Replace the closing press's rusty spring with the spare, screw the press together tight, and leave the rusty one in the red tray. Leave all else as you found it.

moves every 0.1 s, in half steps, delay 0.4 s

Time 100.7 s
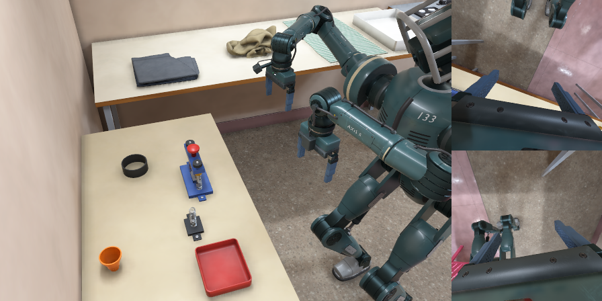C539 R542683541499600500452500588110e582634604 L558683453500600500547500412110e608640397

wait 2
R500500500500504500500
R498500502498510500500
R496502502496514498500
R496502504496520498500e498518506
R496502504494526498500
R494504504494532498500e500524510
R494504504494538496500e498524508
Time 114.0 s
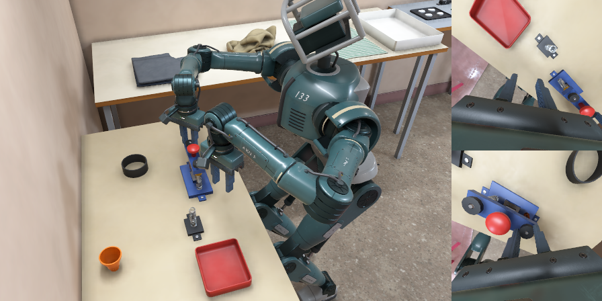C539 R467692495500600501412500547028e472654567 L494683435500600500428500569039e551650391

R500496498500522500507
R500498500500556500500
R500502502500592500500
R500502502500608500500
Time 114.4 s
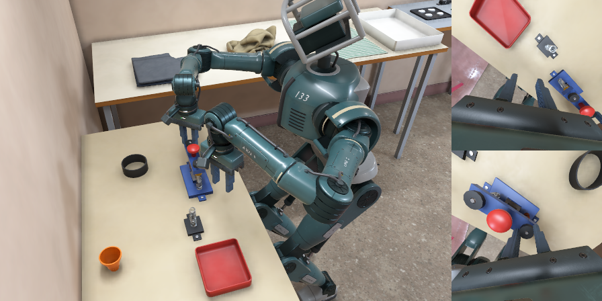C539 R466692495500600500411500545032e472654567 L494683435500600500428500569039e551650391

R500502500500610500500
R500500500500610500500e502486502
R500500500500612502500 Le504494500
R500500500502610502500
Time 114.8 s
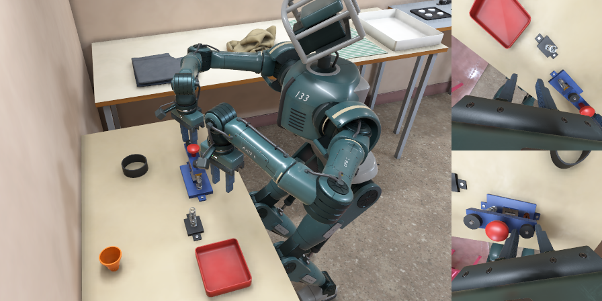C539 R466692495500600500442500581035e472654567 L494683435500600500428500569039e551650391

R500500500500610500500
R500500500500612500500
R500500500500612500500
R500500500500610500500
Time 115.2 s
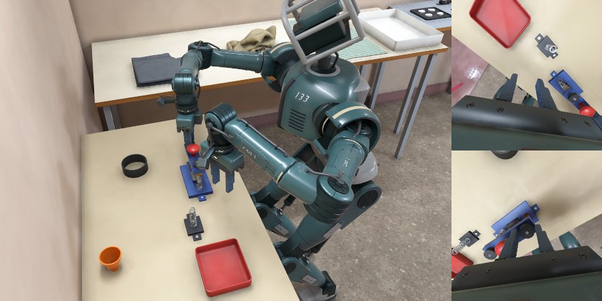C539 R466692495500600500520500598035e472651568 L494683435500600500428500569039e551650391

R500502500500612502500
R500502500500610502500
R500500500500610500500
R500500500500610500500
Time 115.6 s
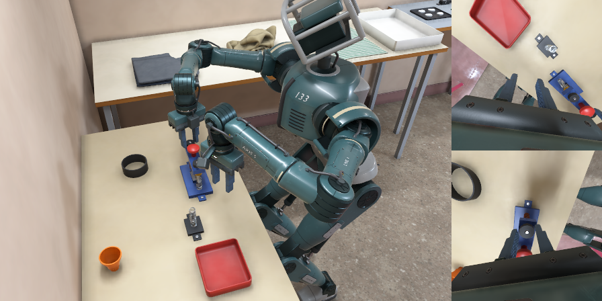C539 R466692494500600500590500543035e473650568 L494683435500600500428500569039e551649391

R500500502502610500500e504480502
R500500502502612500500
R500498500500610502500
R500500500500608502500
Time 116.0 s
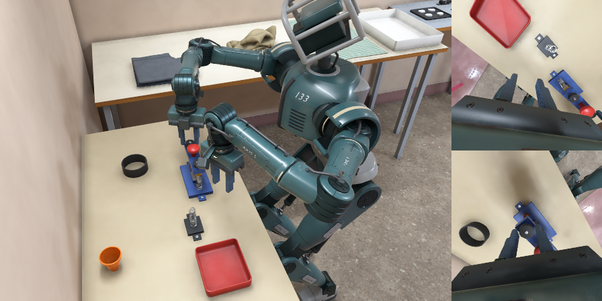C539 R466692494500600500593500463035e473648568 L494683435500600500428500569039e551649391

R500500500500612502500
R500502500500612500500
R500502500500612500500
R498500500500610500500
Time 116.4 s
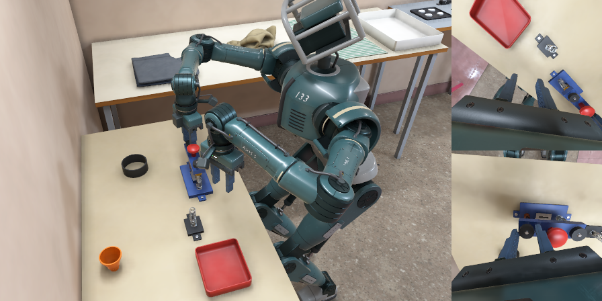C539 R467692495500600500546500411035e474645569 L494683435500600500428500569039e551649391

R500498500502610500500
R500500500502610500500
R500500500500604502500
R500500500500574502500
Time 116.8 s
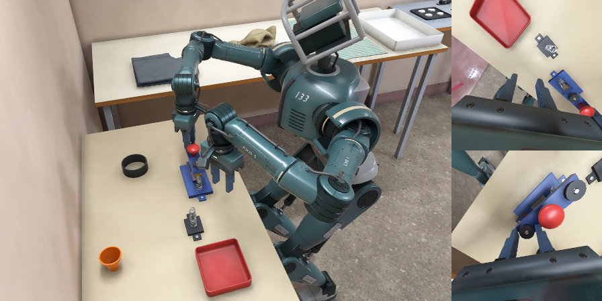C539 R466692495500600500456500410035e474642569 L494683435500600500428500569039e551649391

R500500500500536500485
R500500500500506500500
R500500500500482500500
R500500500500444500500
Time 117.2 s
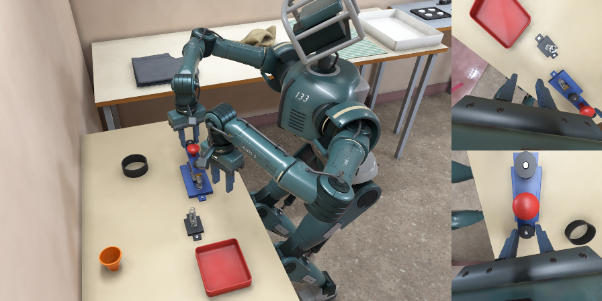C539 R466692495500600500410500457035e475640569 L494683435500600500428500569039e551649391

R500500500500408500500
R500500500500390498500
R500500500500388498500
R500500500500388498500
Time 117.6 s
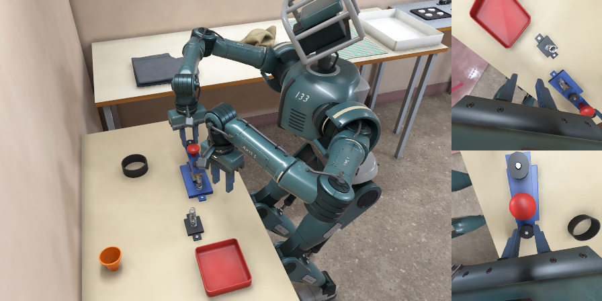C539 R467692495500600500411500455028e475639569 L494683435500600500428500569039e551649391

R500500500500388498500e498508500
R500498500500388500500
R500498500498388500500
R500498500498388498500
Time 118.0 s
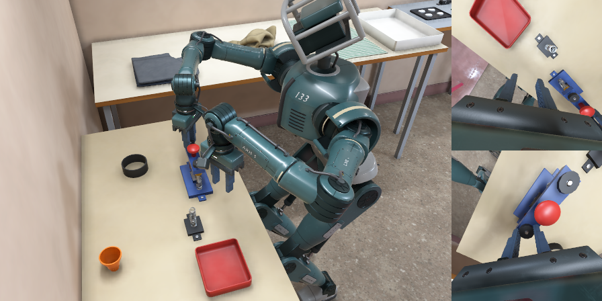C539 R466692495500600500470500405028e474643569 L494683435500600500428500569039e551649391

R500498500500388498500
R500498500500388498500
R500498500498388498500
R500498500498386498500
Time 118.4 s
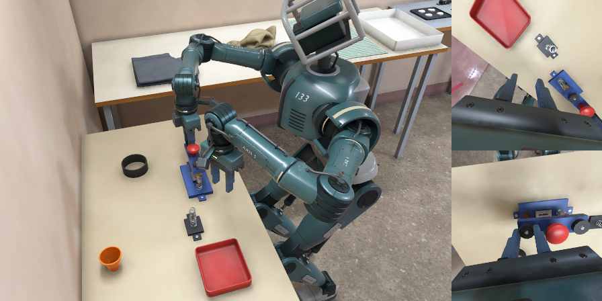C539 R466692495500600500550500414028e474645569 L494683435500600500428500569039e551649391

R500498500500386498500
R500498500500390498500
R500498500500388498500
R498498500500388498500
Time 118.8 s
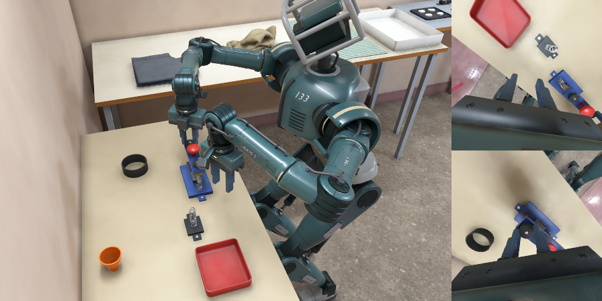C539 R466692494500600500598500480028e473648568 L494683435500600500428500569039e551649391

R498496500500388498500
R498496500500388500500
R498496500500388500500
R498496500500388500500e500500496
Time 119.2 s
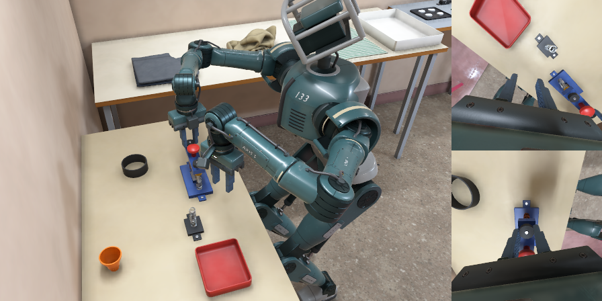C539 R467692494500600500581500559028e473650568 L494683435500600500428500569039e551649391

R498496500500388500500
R498496500498386500500
R498496500498388500500
R498496498500388500500
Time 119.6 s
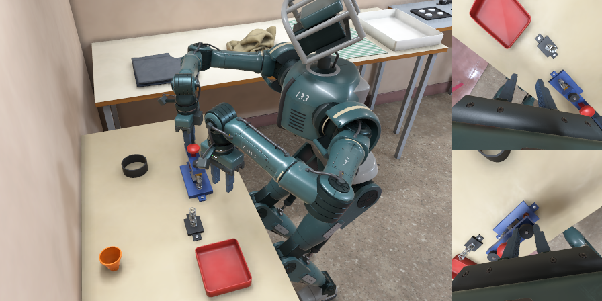C539 R467692495500600500501500600028e472653568 L494683435500600500428500569039e551649391

R498496498500396500500
R498496498498434500500
R500496498498476500490
R500496498500496500500
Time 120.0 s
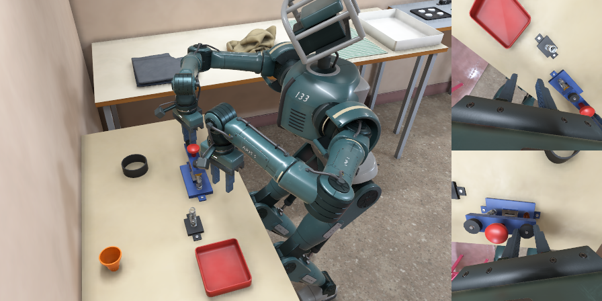C539 R467692495500600500426500567028e472654567 L494683435500600500428500569039e551649391

hold
hold
hold
R500496498500508500510
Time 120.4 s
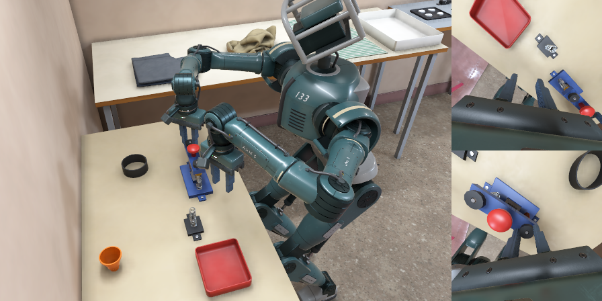C539 R467692495500600500410500543028e472655567 L494683435500600500428500569039e551649391

R500496498500522500508
R500498500500558500500
R500502500500592502500
R500502500500608502500
R500500500500610500500e502486504
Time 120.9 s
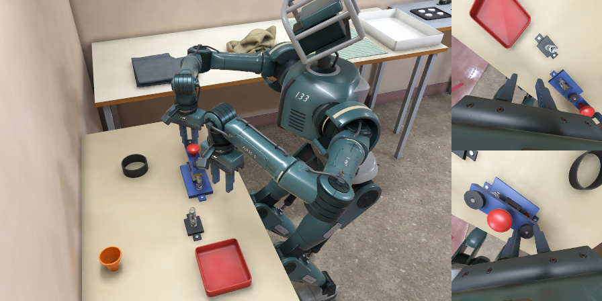C539 R466692495500600500411500546036e472654567 L494683435500600500428500569039e551649391

R500500500500612500500
R500500500500612500500
R500500500500610502500
R500500500500612502500
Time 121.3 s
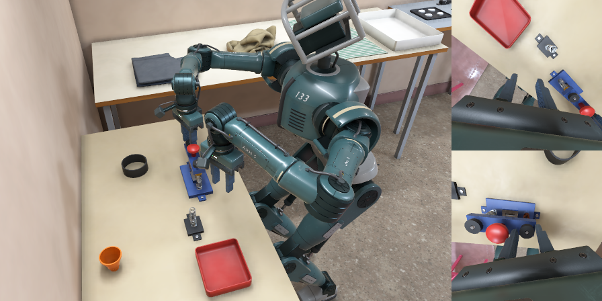C539 R466692494500600500459500591036e472653567 L494683435500600500428500569039e551649391

R500500500500612500500
R500500500500612500500
R500500500500612500500
R500500500500610500500
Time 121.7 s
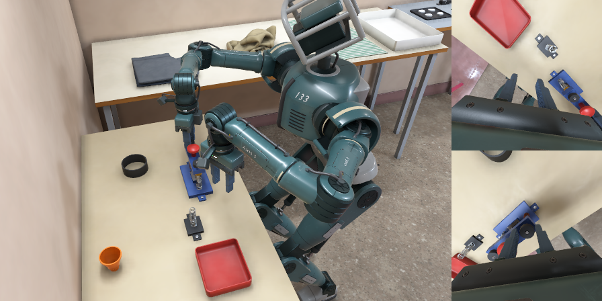C539 R466692495500600500529500596036e473651568 L494683435500600500428500569039e551649391

R500502502500612502500
R500500500502610502500
R500500500500610500500
R500500500500608500500e502486502
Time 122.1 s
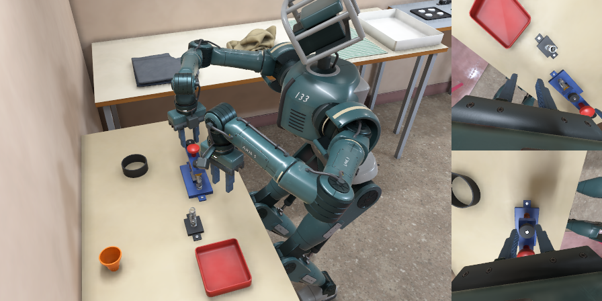C539 R467692494500600500594500533036e473649568 L494683435500600500428500569039e551649391

R500500502500610500500
R500500500500612502500
R500502500502612500500
R500500500502610500500
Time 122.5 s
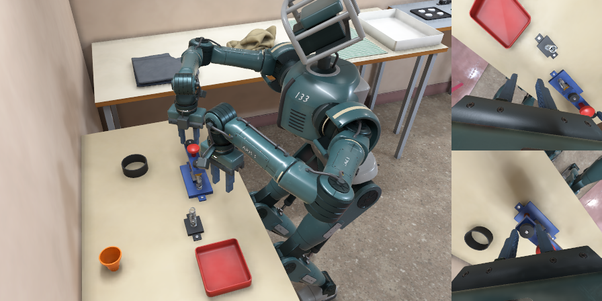C539 R466692495500600500589500454036e473647568 L494683435500600500428500569039e551649391

R500500500500610502500
R500500500500610502500e506478502
R500500500500612500500
R500500500500612500500
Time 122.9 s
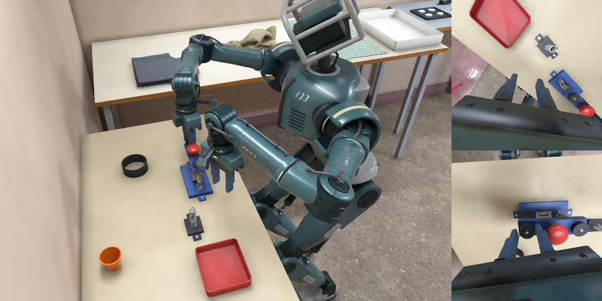C539 R466692495500600500526500403036e474644568 L494683435500600500428500569039e551649391

R500502500500610500500
R500500500500604502500
R500500500502574500500
R500500500502536500485
